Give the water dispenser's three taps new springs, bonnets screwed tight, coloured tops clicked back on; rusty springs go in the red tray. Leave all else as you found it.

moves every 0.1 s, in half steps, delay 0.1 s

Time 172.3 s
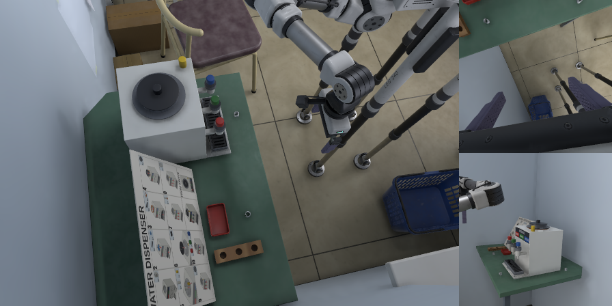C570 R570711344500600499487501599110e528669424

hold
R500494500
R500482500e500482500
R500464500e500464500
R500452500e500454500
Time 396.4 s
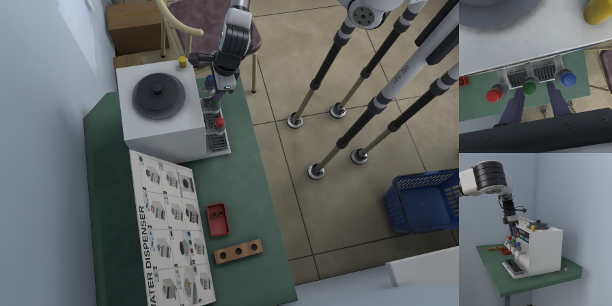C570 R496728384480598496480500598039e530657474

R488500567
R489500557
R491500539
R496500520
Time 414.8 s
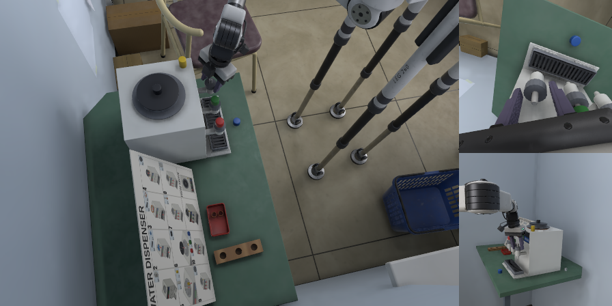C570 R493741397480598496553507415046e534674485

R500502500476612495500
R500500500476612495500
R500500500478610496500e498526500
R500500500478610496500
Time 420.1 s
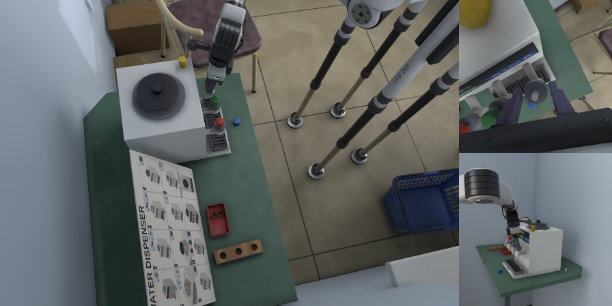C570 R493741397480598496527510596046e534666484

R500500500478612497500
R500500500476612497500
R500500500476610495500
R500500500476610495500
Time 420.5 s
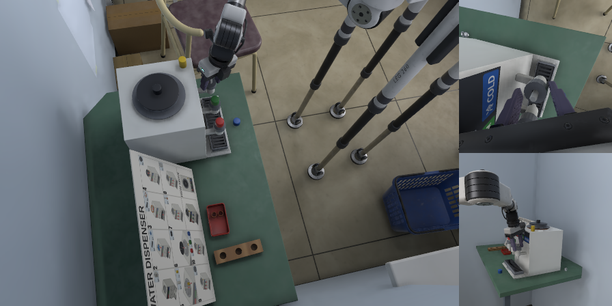C570 R493741397480598496588520543046e534668484

R500500500478612496500e498518502
R500500500478612496500
R500500500476612495500
R500500500476612497500
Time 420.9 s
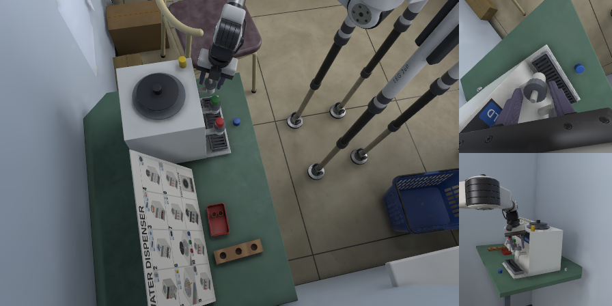C570 R493741397480598496594518472046e534670484

R500500500478612497500
R500500500478610496500
R500500500476610495500
R500500500476612495500e501524506
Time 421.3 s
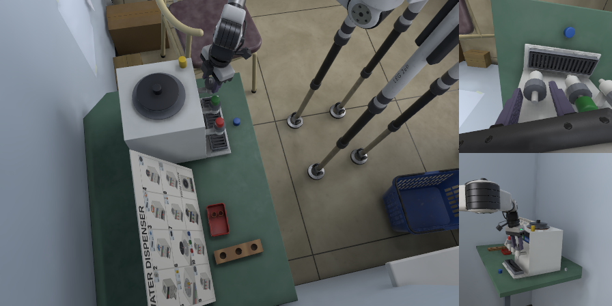C570 R493741397480598496535503406046e534674485

R500500500478612496500
R500502500478612496500
R500500500478612496500
R500500500476610495500
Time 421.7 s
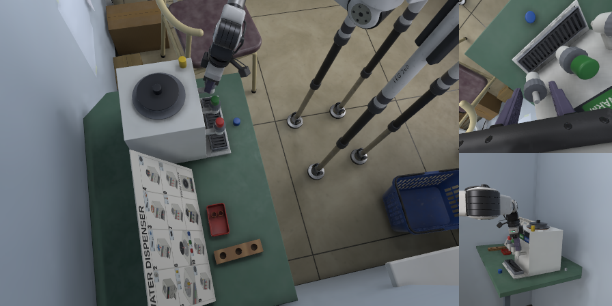C570 R493741397480598496455487412046e534679485

R500500500478604497500
R500500500486566498500
hold
R500500500500504500500
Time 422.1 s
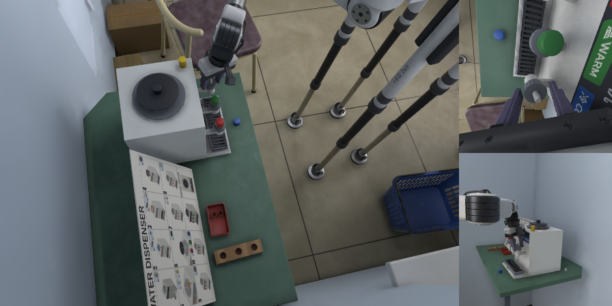C570 R493741397479598495419480445046e534681486

R500500500500500500483
hold
hold
hold
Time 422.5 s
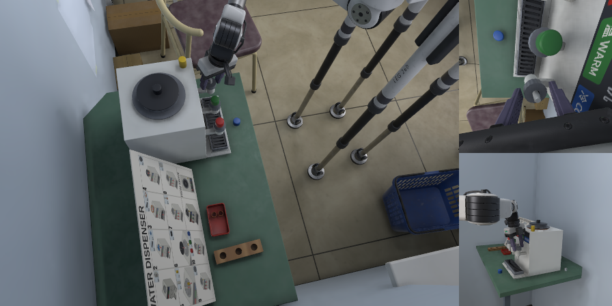C570 R493741397480598495419480445046e534681486

hold
hold
R500500500500500500500
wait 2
R500500498510456501500
R500500498518410504500
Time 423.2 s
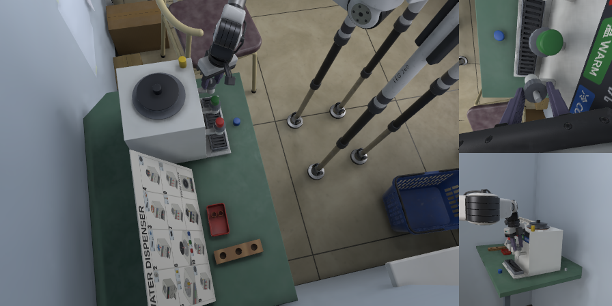C570 R493741397480598496419481445037e534681486

R500500498522390504500e500488500
R500502500522388504490
R500502500524388505500
R500502500524388505500
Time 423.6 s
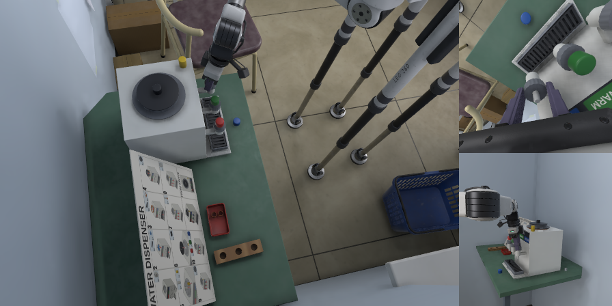C570 R493741397480598496476491403036e534678485

R500500500524388505500
R500500500524388505500
R500498500526388505500
R500500500525388507500
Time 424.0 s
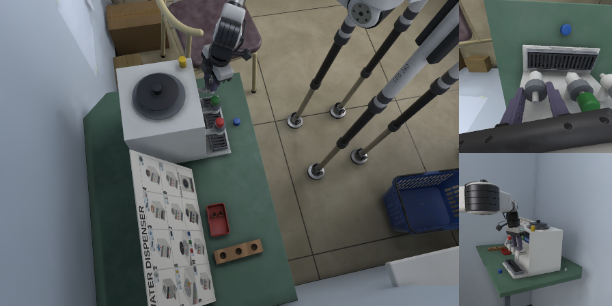C570 R493741397480598495555506416036e534674486

R500500500525388507500
R500500500525388507500
R500502500525388509500e499488494
R498502500523388509500
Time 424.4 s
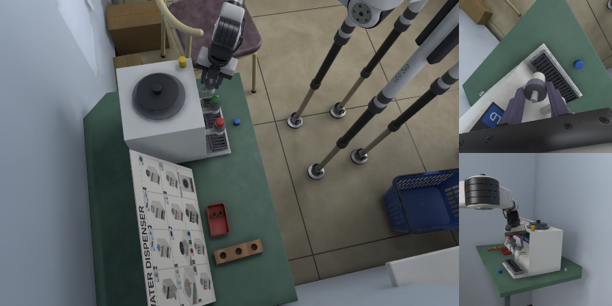C570 R493741397481598495597518484037e534670485

R498502500523388509500
R498502500521388508500
R498502500521388506500
R498502500522388504500
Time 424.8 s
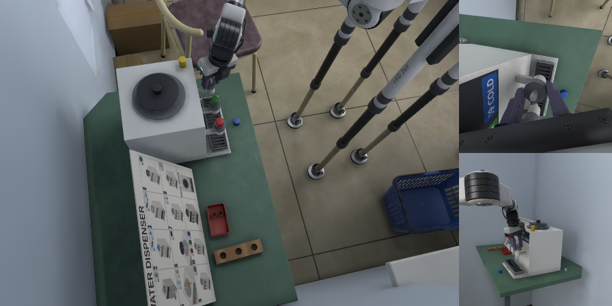C570 R493740397480598495569517570037e535666484

R498502500524388505500
R498502500524388505500
R498502500524390505500
R498502500524390505500
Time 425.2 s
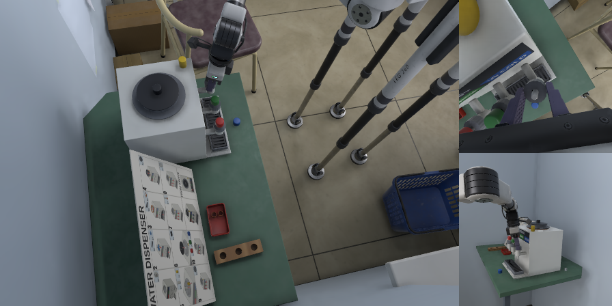C570 R493740397480598495495504600036e535664483

R498500500523388507500
R498498500521394506510
R498498498516434504500
R500500498510474503500
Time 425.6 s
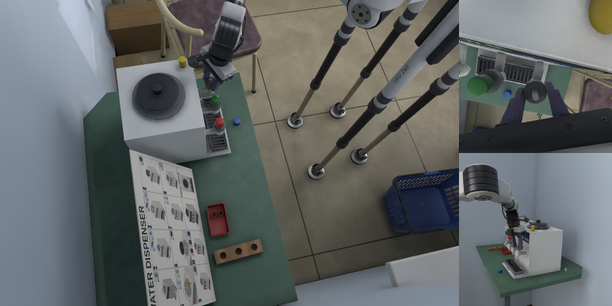C570 R493741397481598494428490568036e535662483

hold
R498500500
hold
R500500502498508500500
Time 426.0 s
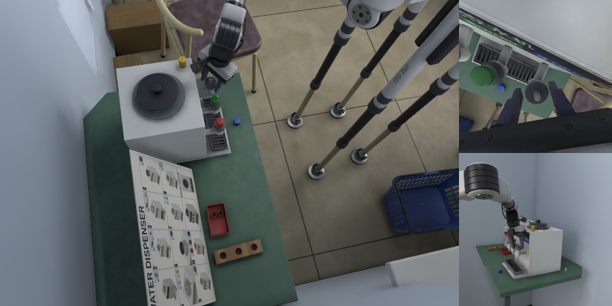C570 R493741396480598496424487564046e535662482

R500500500490546499500e500510504
R500500500482588498500
R500500500478608496500
R500500502476610495500
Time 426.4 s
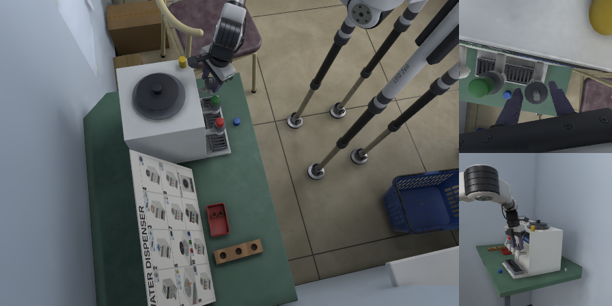C570 R493740396479598496449493586046e535663483

R500500500476612495500
R500500500478612496500
R500500500478612496500
R500500500476612495500e500516504
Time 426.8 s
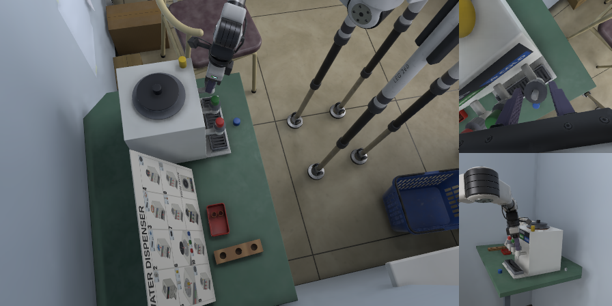C570 R493740397480598496537511592046e534665483

R500500500476612495500
R500500500476610495500
R500500500478610497500
R500500500478612496500
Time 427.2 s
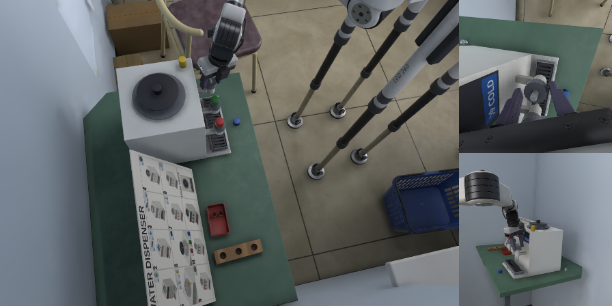C570 R493740397480598495588520543046e534668484

R500500500476612495500
R500500500476612495500e500520504
R500500500478612496500
R500500500478610496500
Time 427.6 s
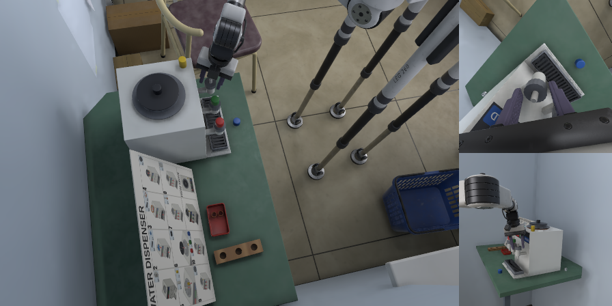C570 R493740397480598496587516453046e534671485

R500500500478610497500
R500500500476612497500
R500500500476612495500
R500502500478612496500
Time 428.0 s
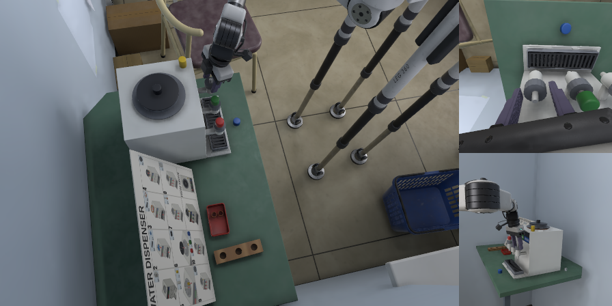C570 R493740397479598495525501403046e534674485

R500502500478612496500e498524500
R500500500476610495500
R500498500476610495500
R500500500478604496500
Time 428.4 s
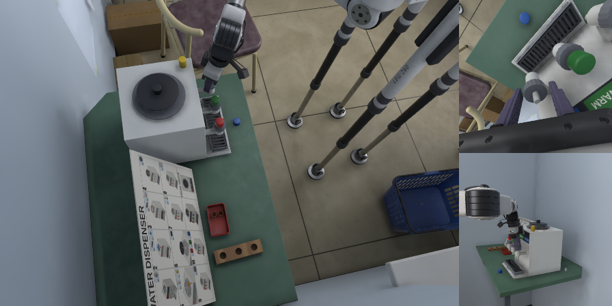C570 R493741397480598496456487411046e534678486

R500500500488566497500
R500500500496526500500
hold
R500500500500500500480
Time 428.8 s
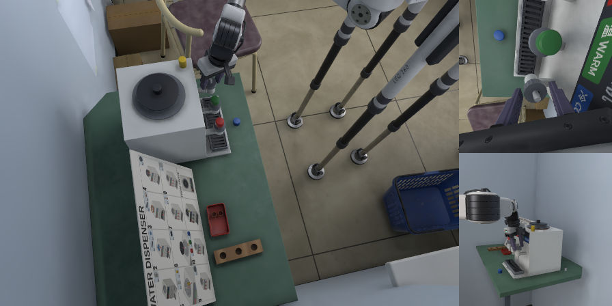C570 R493740397480598496418481446046e534680486

hold
hold
hold
hold
hold
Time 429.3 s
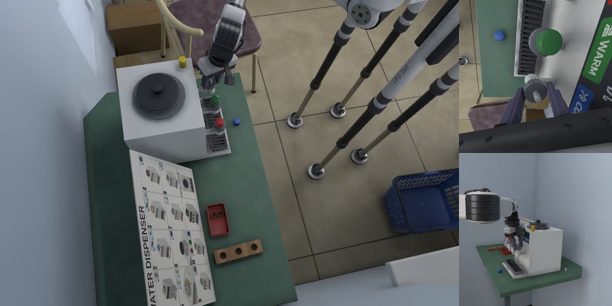C570 R493741397480598496418481445037e534680486

R498500498500492500500
R498500498508456503500
R498500498516418504500
R498500498522398504500
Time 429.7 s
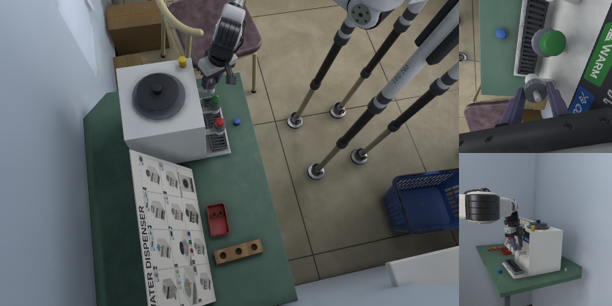C570 R493740397480598496432483429037e534679486

R498500498522394504500
R498502500522392504500
R498502500522392504500
R498500500524394505500
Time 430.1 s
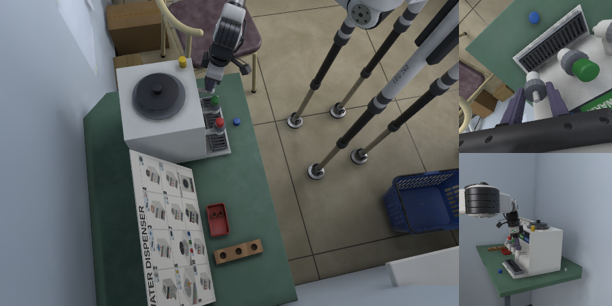C570 R493740397480598495501495400036e534675485

R500500500524394505500
R500498500523394507500
R500498500523394507500
R500500500523394507500
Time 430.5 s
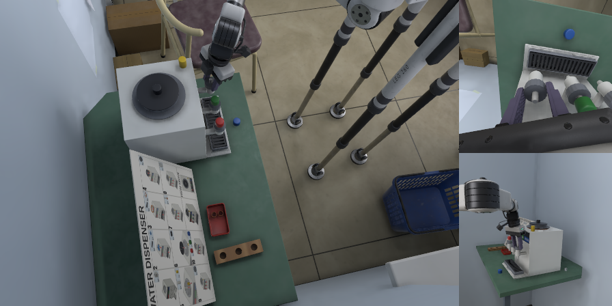C570 R493740397481598495570510430036e534671485

R498500500523394507500
R498502500523394509500
R498502500521394508500
R498502500521394508500
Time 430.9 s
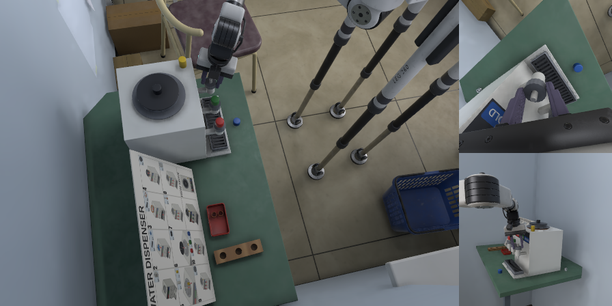C570 R493740397481598496598519501036e534668484

R498502500521394508500e500496500
R498502500521394506500
R498502500522394504500
R498502500522396504500
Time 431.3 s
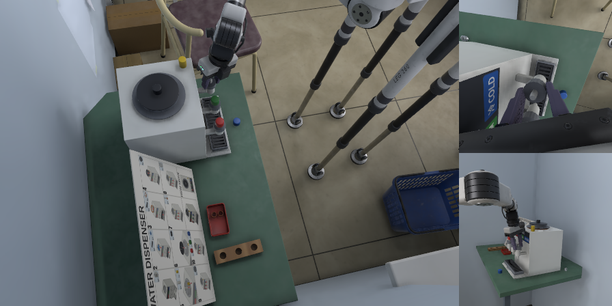C570 R493740397480598496568517572036e534666484

R498502500522396504500
R498502500522394504500
R498502500520400504500
R498496500512438503500
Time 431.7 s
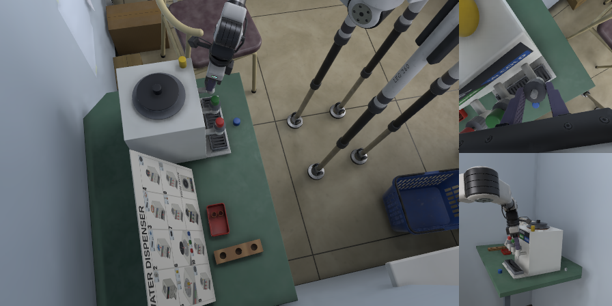C570 R493740397480598496498504600036e535664483

R498492500506476501500
R498492500502496500500
hold
hold
